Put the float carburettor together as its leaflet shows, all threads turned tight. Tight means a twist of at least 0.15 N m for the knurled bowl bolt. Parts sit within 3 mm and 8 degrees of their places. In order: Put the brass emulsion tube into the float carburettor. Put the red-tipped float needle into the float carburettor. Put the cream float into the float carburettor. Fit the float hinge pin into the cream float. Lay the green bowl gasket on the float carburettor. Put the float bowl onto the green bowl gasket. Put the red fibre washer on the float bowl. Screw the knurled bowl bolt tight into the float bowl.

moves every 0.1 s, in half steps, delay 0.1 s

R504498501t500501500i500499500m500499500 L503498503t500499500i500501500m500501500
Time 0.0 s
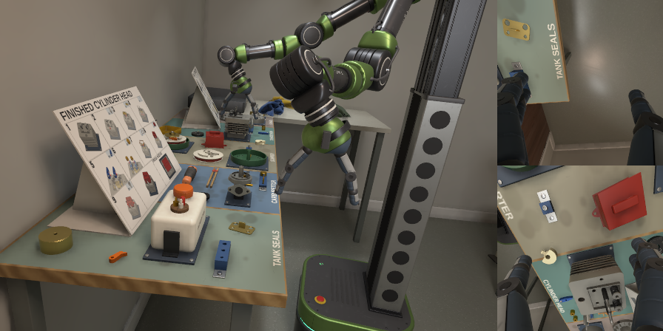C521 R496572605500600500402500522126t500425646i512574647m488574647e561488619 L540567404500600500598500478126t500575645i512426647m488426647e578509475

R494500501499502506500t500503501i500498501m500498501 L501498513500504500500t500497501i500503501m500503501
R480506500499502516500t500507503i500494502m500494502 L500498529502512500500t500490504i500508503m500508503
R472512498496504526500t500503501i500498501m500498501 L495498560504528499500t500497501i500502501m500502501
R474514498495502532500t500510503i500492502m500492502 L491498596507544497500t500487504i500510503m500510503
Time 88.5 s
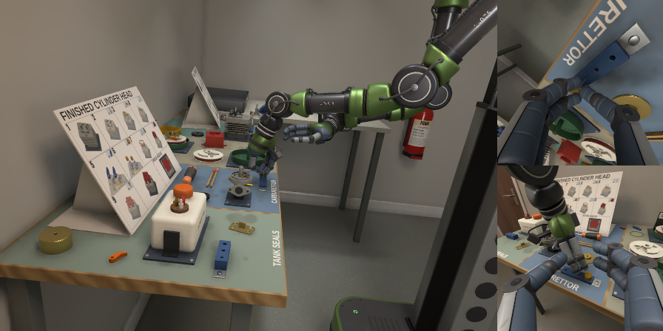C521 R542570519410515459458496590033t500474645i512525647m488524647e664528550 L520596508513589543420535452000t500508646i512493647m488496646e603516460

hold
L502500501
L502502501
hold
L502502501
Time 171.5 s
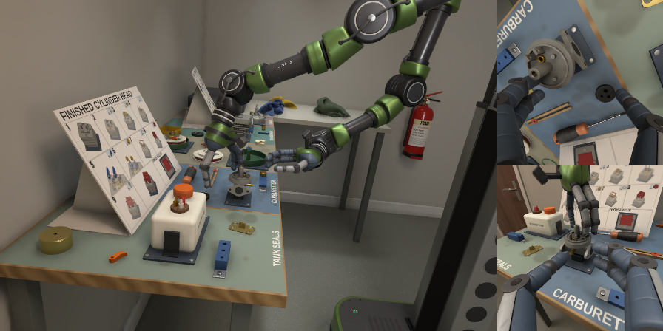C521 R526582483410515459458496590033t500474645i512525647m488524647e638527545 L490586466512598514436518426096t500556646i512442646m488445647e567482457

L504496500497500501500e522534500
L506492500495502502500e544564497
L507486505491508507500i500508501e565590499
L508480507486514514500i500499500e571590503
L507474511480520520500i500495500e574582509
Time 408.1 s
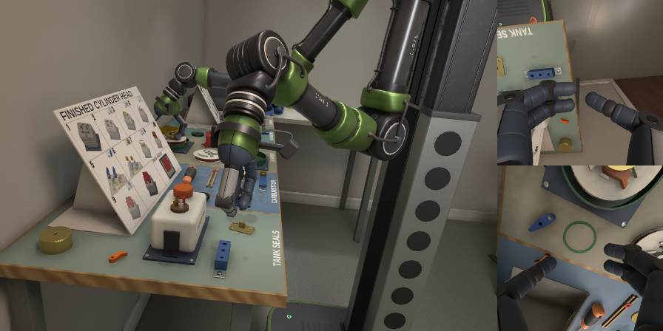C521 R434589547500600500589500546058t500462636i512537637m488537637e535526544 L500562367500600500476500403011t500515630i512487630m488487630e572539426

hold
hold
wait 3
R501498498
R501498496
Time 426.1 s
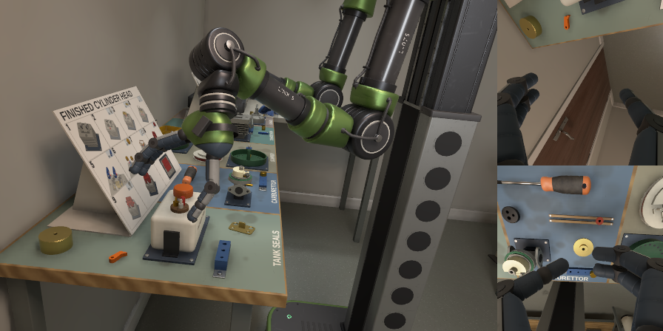C521 R486569506501600499492501600027t500478629i512522630m488522631e567538535 L471559377445580475581543460107t500562646i512438647m488437647e563538424

R475496561502522501500t500502500i500499500m500499500 L440498522558424550500t500480502i500515502m500515502
R483498545502516501500t500505498i500495499m500495499 L438496521565426544500t500499500i500501500m500501500
R490498526t500500501i500500501m500499501 L436496523570426535500t500494500i500505500m500505500
Rt500498502i500500501m500500501 L434496522575428529500t500506498i500497498m500498498
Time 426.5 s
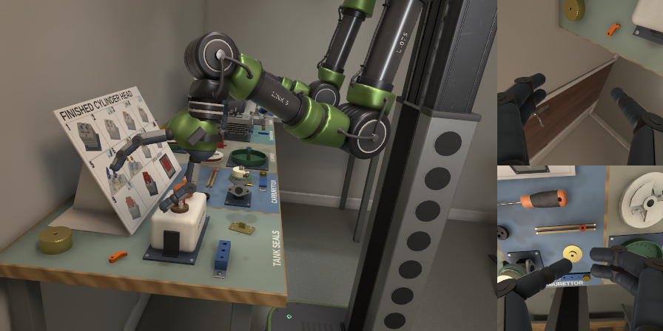C521 R482569515501600500504500600019t500483627i512519629m488518630e565537537 L461559380435571473572569509090t500553647i512446648m488445648e561538422

L434496522576426518500t500498499i500501499m500500499
R501500503 L434494522578426508500t500503499m500499499
L436494523576424497500t500498500i500502500m500502500
Rt500499500 L436492523574424485500t500501500
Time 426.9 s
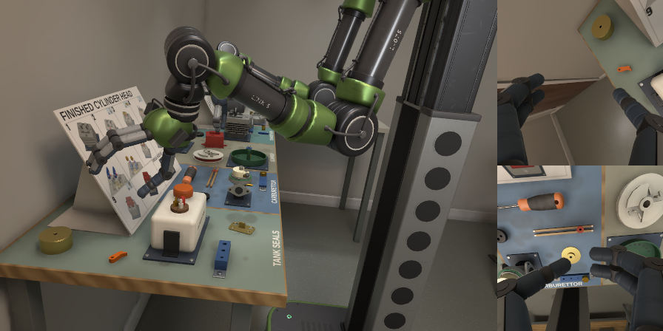C521 R482569516501600500505500600022t500480630i512519630m488519631e565537537 L450559384438575477551561561091t500554646i512446647m488445647e553536418

L438492521570424473500t500497500i500502500
L441492520564424462500t500499500i500502500m500502500
L443492519557424451500t500495500i500504500m500504500
L443492519550424446500t500498500i500503500m500502500
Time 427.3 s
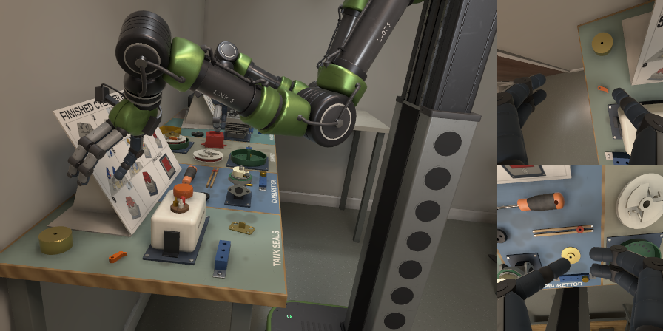C521 R482569516501600500505500600023t500480630i512519630m488519631e565537537 L440558387457589485524527593087t500552646i512448647m488448647e539530412

L441492520544420446500t500495500i500504500m500503500
L441492520536414452500t500489499i500509500m500509500
R504498501 L438494523528406461500t500499500i500501500m500501500
L437494525520400471500t500493500i500507500m500507500
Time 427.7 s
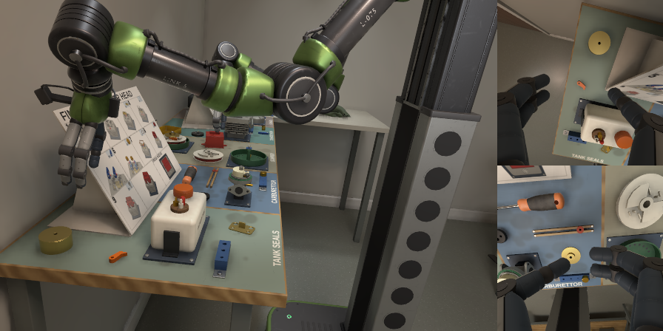C521 R482569516501600500505500600023t500480630i512519630m488519631e565537537 L432558390488599495486503599073t500544646i512455647m488454647e522519406

L434494526513396482500t500503500i500499500m500500499
L434494526507394492500i500501500m500501500
L434494526503396497500t500503500i500499500
L437494525500402500500
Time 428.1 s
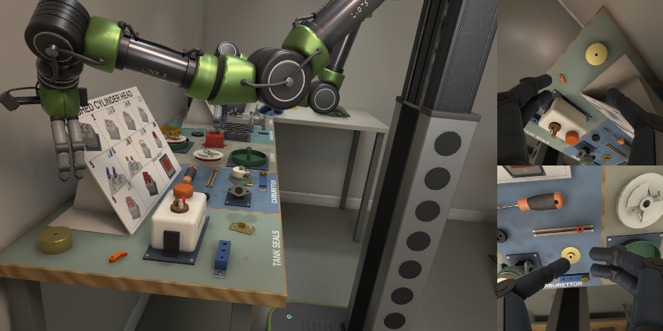C521 R482569516501600500505500600023t500480630i512519630m488519631e565537537 L422558393501600500437500577073t500545646i512456647m488455647e514513406

L447496521499418502500
L461496517499438504500
L477496510499462504500
hold
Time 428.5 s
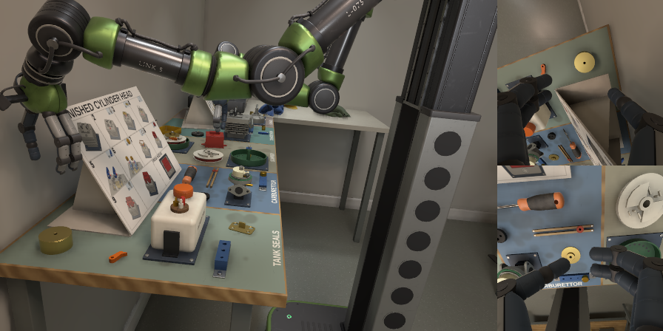C521 R482569516501600500505500600023t500480630i512519630m488519631e565537537 L413557396501600500410501544074t500546646i512456647m488455647e512512410

hold
L501498503
hold
hold
hold
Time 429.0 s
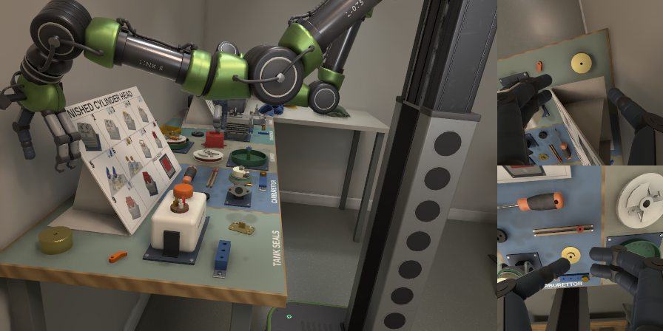C521 R482569516501600500505500600023t500480630i512519630m488519631e565537537 L412557397500600500408500539074t500546646i512456647m488455647e512513411

hold
L504498501
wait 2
R502504501 L504502501
R502516501e498518499 L504516501e498516499
R502536501e498536499 L504534501e498534499
R502554501e498552499 L504552501e498550499
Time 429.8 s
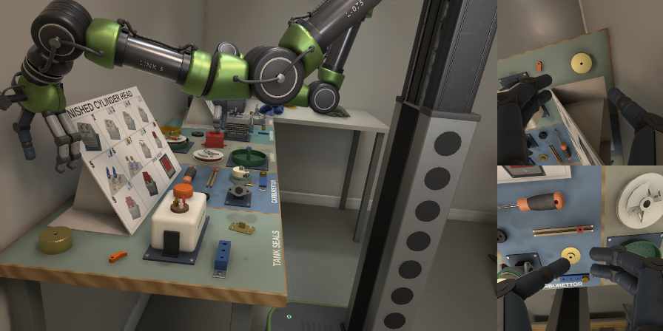C521 R482569516500600500505500600023t500480630i512519630m488519631e565538537 L412558397500600500408500539074t500546646i512456647m488455647e512513411

R502562501e500558500 L504560501e498556499
R501562503e500558500 L502560501e496556499
R504552501e496558500 L502550501e496554500
Re496542500 L502532501e496538500
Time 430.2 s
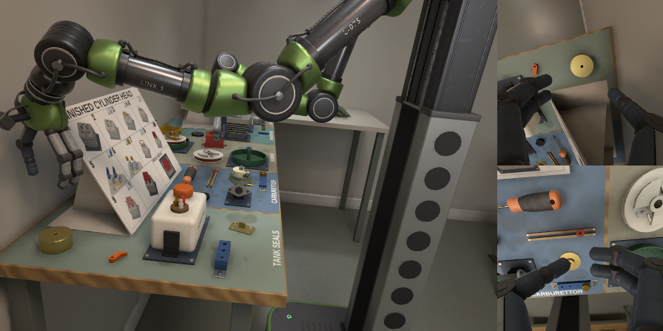C521 R482578516501600500505500600023t500480630i512519630m488519631e566546537 L413567397500600500408500539074t500546646i512456647m488455647e512521411

R502516501
hold
L504500501
hold
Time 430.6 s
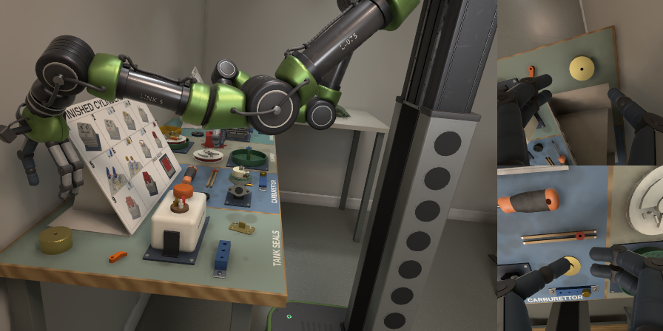C521 R482582516501600500505500600023t500480630i512519630m488519631e565551537 L412571397500600500408500539074t500546646i512456647m488455647e512526411

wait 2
L502506501
L504516501
L504534501
L504548501
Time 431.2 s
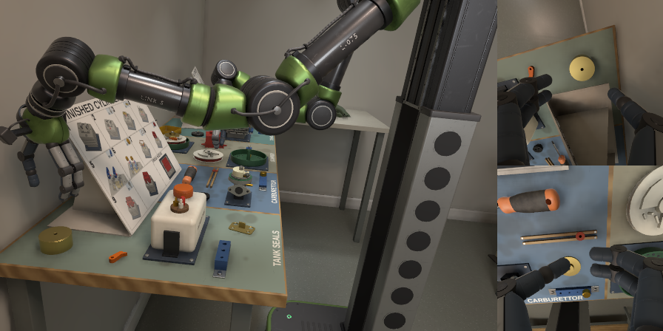C521 R482583516501600500505500600023t500480630i512519630m488519631e565551537 L412572397500600500408500539074t500546646i512456647m488455647e512527411

L504560501
L502562501500498500500
L502554501
L502540501
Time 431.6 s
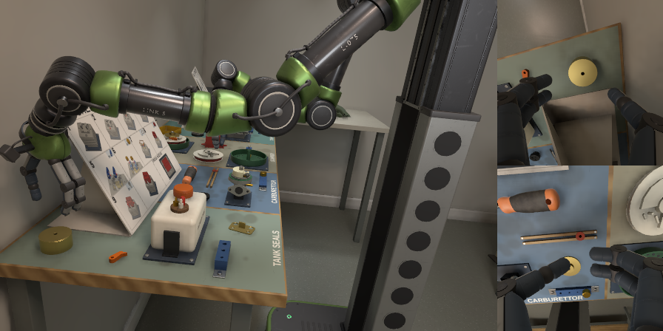C521 R482583516501600500505500600023t500480630i512519630m488519631e565551537 L413580397500600500408500539074t500546646i512456647m488455647e513527411

L504524501500500500500
R504498501
hold
hold
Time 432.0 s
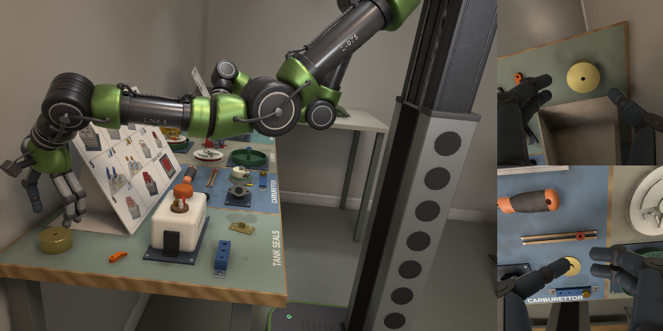C521 R482583516501600500505500600023t500480630i512519630m488519631e565551537 L413586397500600500408500539074t500546646i512456647m488455647e513527411

hold
L499506502
L497516503
L493532506
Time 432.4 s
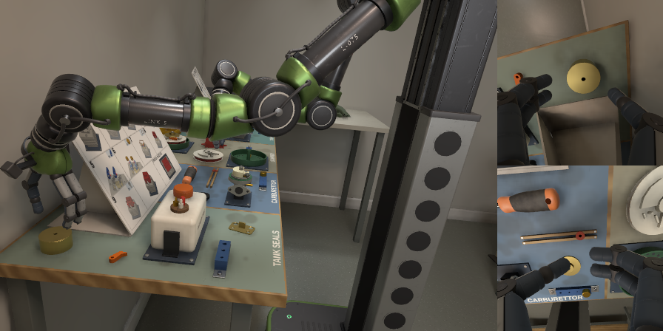C521 R482582516501600500505500600023t500480630i512519630m488519631e565551537 L413586397500600500408500539074t500546646i512456647m488455647e513527411

L493542506
L495546507
L499544504
L499538502
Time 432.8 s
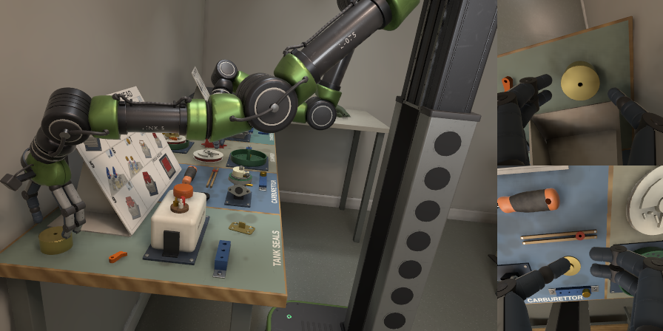C521 R482582516501600500505500600023t500480630i512519630m488519631e565551537 L411593397501600500408501539074t500546646i512456647m488455647e511526411

L502534501
L504526501
L504520501
hold
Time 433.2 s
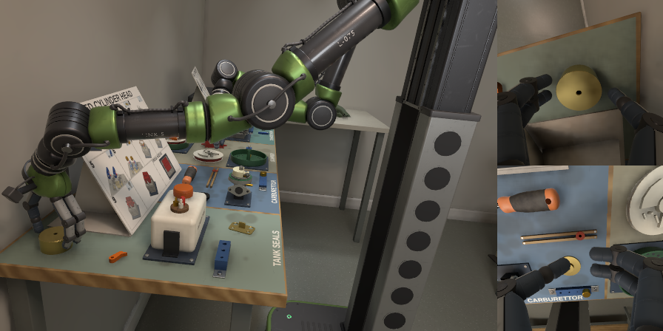C521 R482582516501600500505500600023t500480630i512519630m488519631e565551537 L411598397500600500408500539074t500546646i512456647m488455647e510524411

hold
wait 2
Lt500496500i500504500m500504500
Li500505500m500505500
Lt500496500
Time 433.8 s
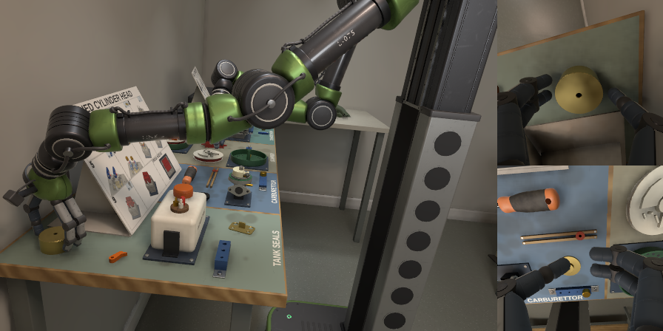C521 R482582516501600500505500600023t500480630i512519630m488519631e565551537 L411599397500600500408500539072t500545646i512456647m488455647e509524411

Lt500495500i500505500m500505500
Lt500495500i500505500m500505500
Lt500495500i500505500m500505500
Lt500495500i500505500m500505500
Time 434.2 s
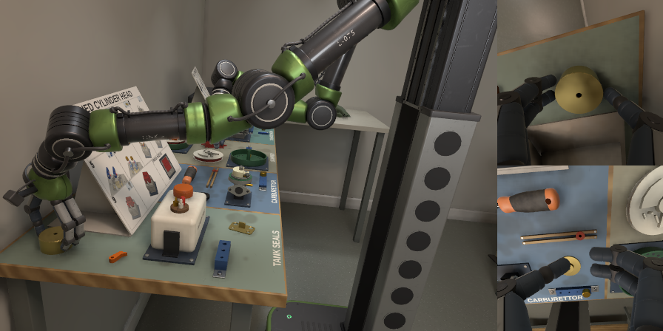C521 R482582516501600500505500600023t500480630i512519630m488519631e565551537 L411599397500600500408500539061t500540646i512462647m488461647e509524411

Lt500495500i500505500m500505500
Lt500498500i500501500m500505500
Li500501499m500501499
Lt500496499i500503499m500502499
hold
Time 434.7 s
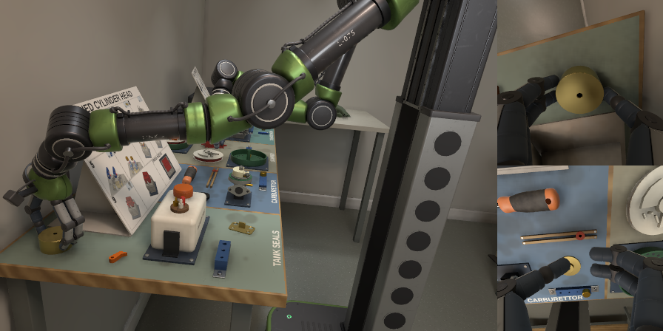C521 R482582516501600500505500600023t500480630i512519630m488519631e565551537 L411599397500600500408500539054t500537646i512465647m488465647e509524411

hold
L502496501m500503500
L502492501
L502486501
L504480501
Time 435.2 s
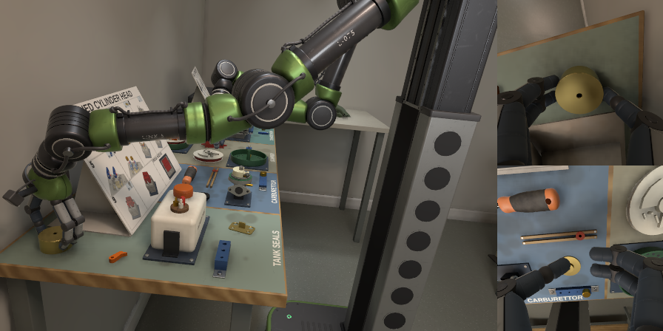C521 R482582516501600500505500600023t500480630i512519630m488519631e565551537 L411599397500600500408500539053t500536645i512465647m488465647e509524411

L504468501
L504458501499500502500
L504448501
L504446501
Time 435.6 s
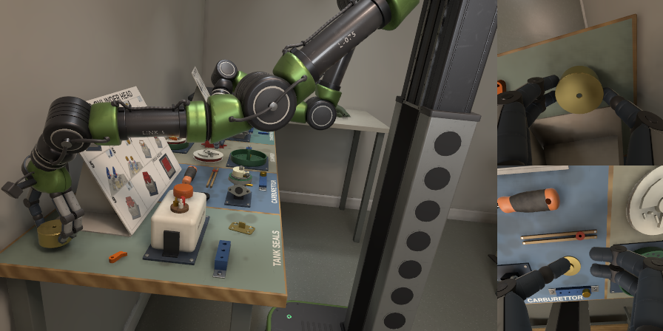C521 R482582516501600500505500600023t500480630i512519630m488519631e565551537 L411595397500600500408500539053t500536645i512465647m488465647e511525411

L501450503
L501460503
L502474501
hold
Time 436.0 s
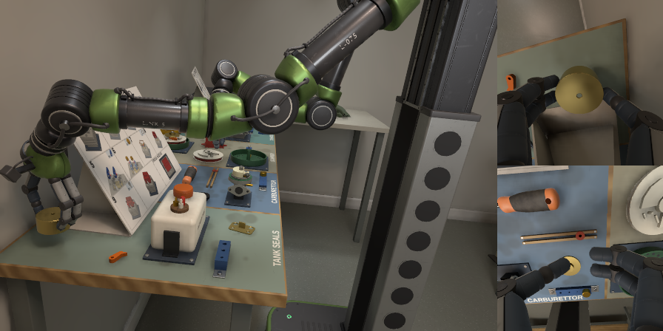C521 R482582516501600500505500600023t500480630i512519630m488519631e565551537 L411588397499600500408500539053t500536645i512465647m488465647e512526412

hold
hold
hold
L504482501
L503462503
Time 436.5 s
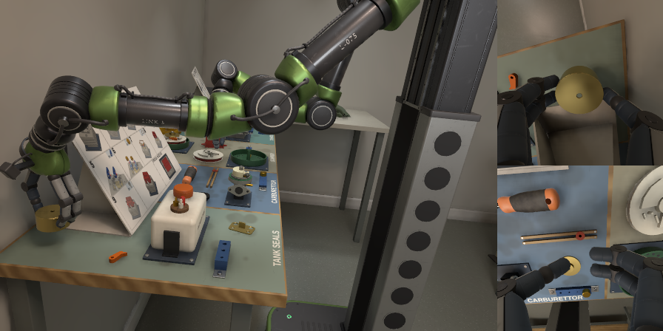C521 R482582516501600500505500600023t500480630i512519630m488519631e565551537 L411587397500600500408500539053t500536645i512465647m488465647e512526412

L504426501
L508396501500502500500
L523378500500506500500
L544378497500510500500
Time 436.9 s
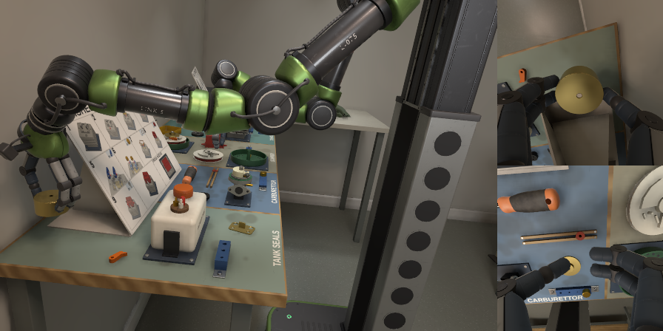C521 R482582516501600500505500600023t500480630i512519630m488519631e565551537 L411576397499600500408500539053t500536645i512465647m488465647e512527412

L576400497500518500500
L607426494501526498500
L631454492501530498500
L646476494501534498500
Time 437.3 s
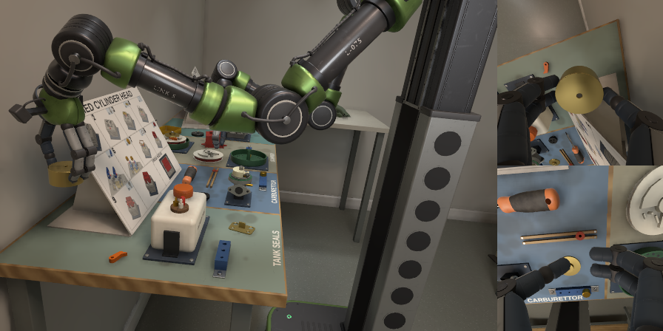C521 R482583516501600500505500600023t500480630i512519630m488519631e565551537 L422561397499600500412499548053t500536645i512465647m488465647e517530411

L650490504501536498500
L651496519499536497500
L642498543499536497500
L633500568499536497500
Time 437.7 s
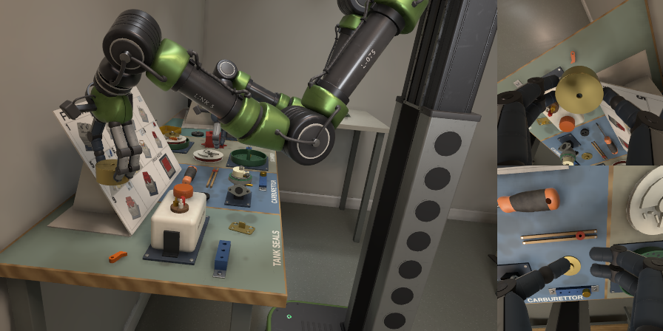C521 R482582516501600500505500600023t500480630i512519630m488519631e565551537 L445559397499600500422500563053t500536645i512465647m488465647e531540412

L620500591501536498500
L609500608501536498500
L603500618501536498500
L598500625501536498500
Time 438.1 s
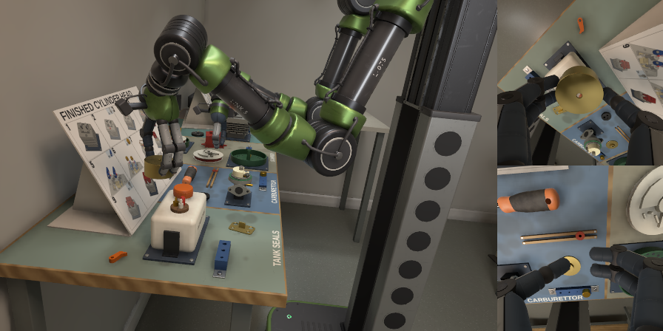C521 R482582516501600500505500600023t500480630i512519630m488519631e565551537 L463559410499600499435500576053t500536645i512465647m488465647e544547418

L595500626501536498500
L595500626501536498500
L595500626501536498500
L595500626501534498500
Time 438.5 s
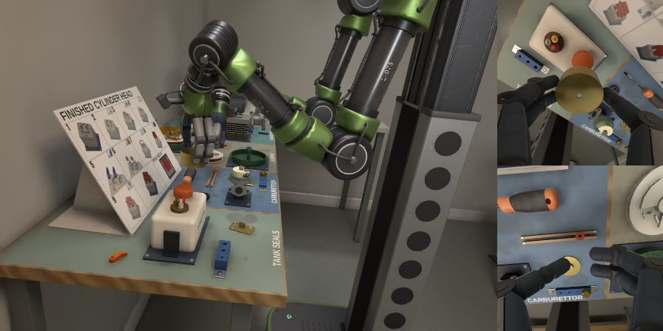C521 R482582516501600500505500600023t500480630i512519630m488519631e565551537 L477559429500600499451501587053t500536645i512465647m488465647e556551424

L594500624501534498500
L594500624501534498500
L594502624500536500500
L592506623502536501500
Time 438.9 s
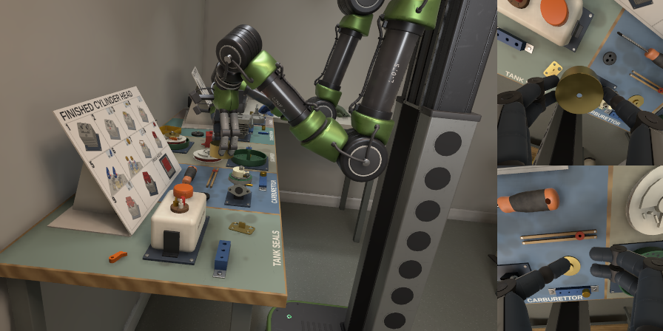C521 R482582516501600500505500600023t500480630i512519630m488519631e565551537 L491559448500600498467502594053t500536645i512465647m488465647e567552428

L587518614503532499500
L577530602503528499500
L559538576501520498500
L540540552501514498500
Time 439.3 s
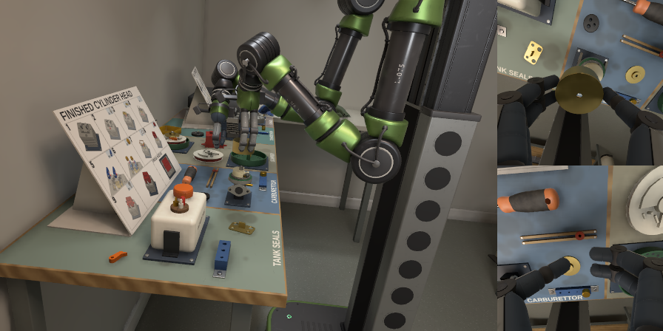C521 R482582516501600500505500600023t500480630i512519630m488519631e565551537 L504562466500600498484502599053t500536645i512465647m488465647e575553428

L522528528
L512516513
hold
L504502501502500501500
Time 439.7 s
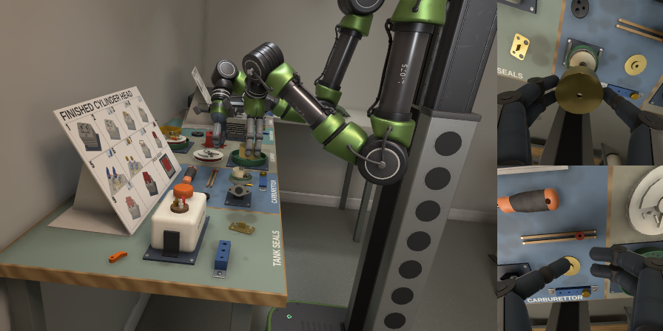C521 R482582516501600500505500600023t500480630i512519630m488519631e565551537 L507567470500600498488502599053t500536645i512465647m488465647e579553426

hold
hold
L498506499
L494516500
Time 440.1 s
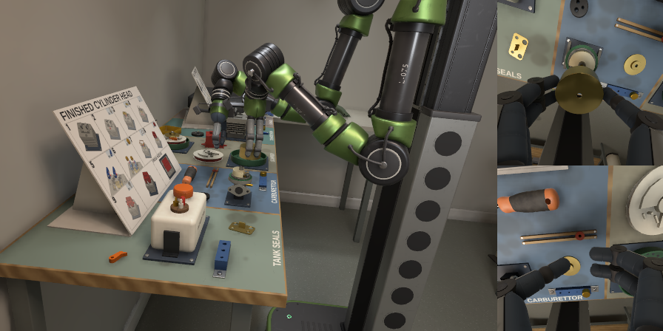C521 R482582516501600500505500600023t500480630i512519630m488519631e565551537 L507567470500600499488501599053t500536645i512465647m488465647e580553426

L485532499501500498500
L477546498
L475554497503500499500
L477554498503500499500
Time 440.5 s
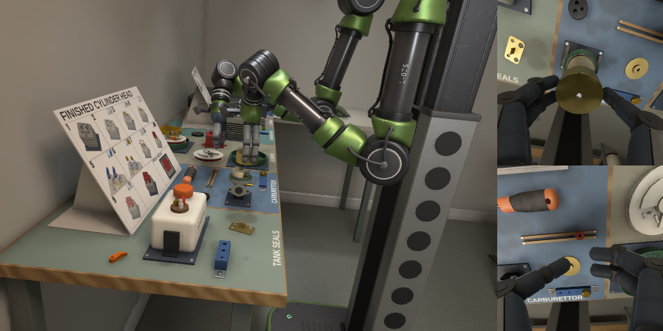C521 R482582516501600500505500600023t500480630i512519630m488519631e565551537 L505572470501600499488501599053t500536645i512465647m488465647e580553426

L484548498
L492538499
L498528499
L500522500
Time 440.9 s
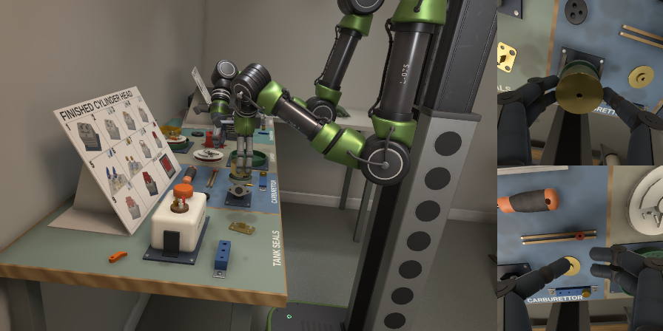C521 R482582516501600500505500600023t500480630i512519630m488519631e565551537 L502579470501600500488500599053t500536645i512465647m488465647e580553426

L502514501
L502510501
hold
hold
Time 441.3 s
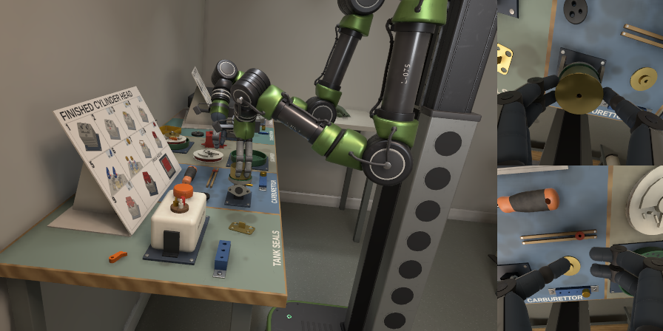C521 R482582516501600500505500600023t500480630i512519630m488519631e565551537 L502582470501600500488500599053t500536645i512465647m488465647e581553426

hold
Lt500498500i500502500m500502500
Lt500501500i500500501m500501500
Lt500502500i500498500m500498500
Lt500503500i500497500m500497500
Lt500504500i500496500m500496500
Lt500506500i500494500m500494500
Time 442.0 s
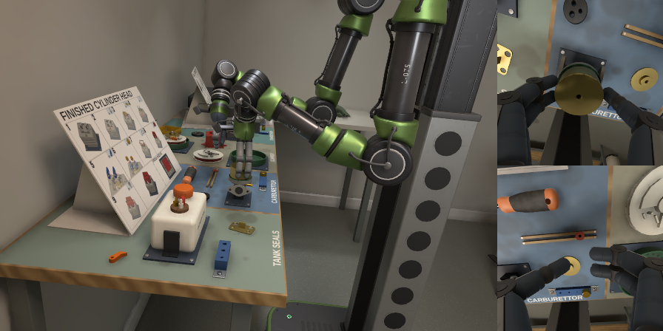C521 R482583516501600500505500600023t500480630i512519630m488519631e565551537 L502582470501600500488500599058t500538645i512463647m488463647e581553426

hold
hold
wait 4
L503496499
L503492499
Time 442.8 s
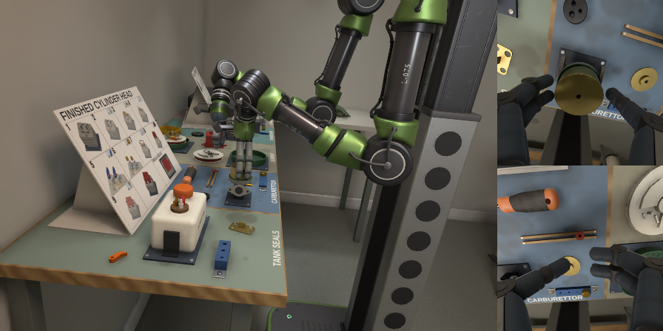C521 R482582516501600500505500600023t500480630i512519630m488519631e565551537 L502582470501600500488500599068t500543645i512458647m488458647e581553426

L503480499
L500464500
L500446500
L502432501
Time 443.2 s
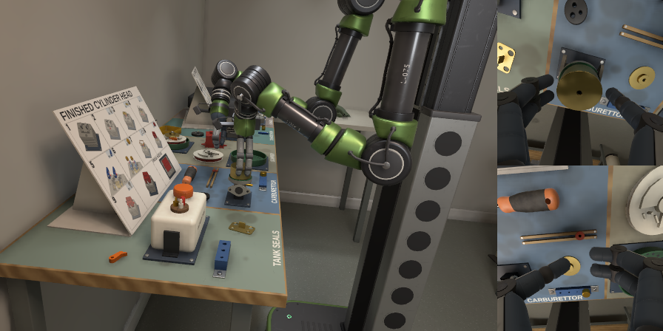C521 R482582516501600500505500600023t500480630i512519630m488519631e565551537 L502579470501600500488500599068t500543645i512458647m488458647e581553426

L503432499
L503440499
L503458499
hold
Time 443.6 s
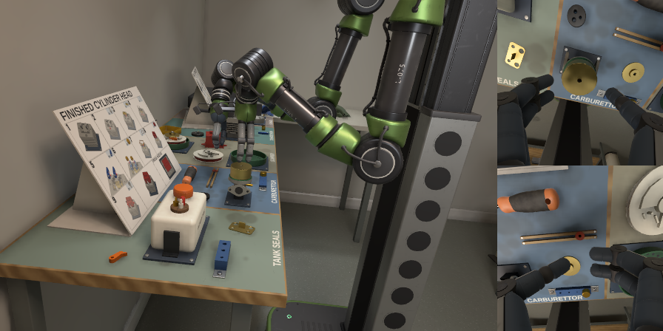C521 R482582516501600500505500600023t500480630i512519630m488519631e565551537 L502569470501600500488500599068t500543645i512458647m488458647e577553427

L502488501
hold
hold
hold
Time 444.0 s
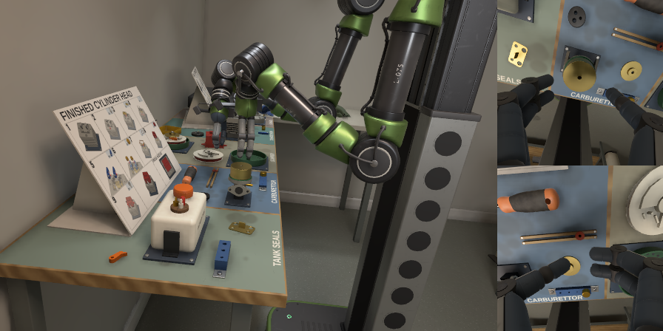C521 R482582516501600500505500600023t500480630i512519630m488519631e565551537 L502567470501600500488500599068t500543645i512458647m488458647e575553428

hold
hold
hold
L501500498
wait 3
R500506500 L494498483500494500500
R500516500 L485496462500486500500
R500534500 L470494427500472500500
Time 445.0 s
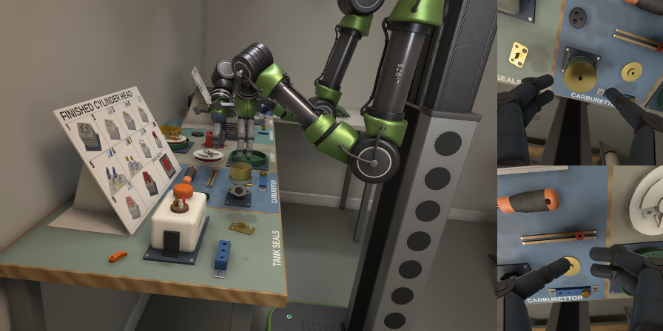C521 R482583516501600500505500600023t500480630i512519630m488519631e565551537 L501567469501600500487500599068t500543645i512458647m488458647e575553428

R500550500499502502500 L460494397500462500500
R500562500 L454494367500452500500
R498566499 L457496349498446499500
R498560499 L466496337498442499500
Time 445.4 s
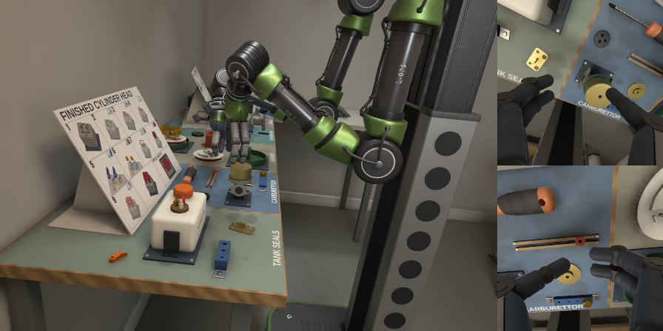C521 R481590516500600500505500600023t500480630i512519630m488519631e567551537 L495566454502600501467499595068t500543645i512458647m488458647e575553428

R500554500 L476498332498442499500
R502546501 L490500336497444501500
R502538501 L500500344497446501500
R502534501 L506500372497456501500
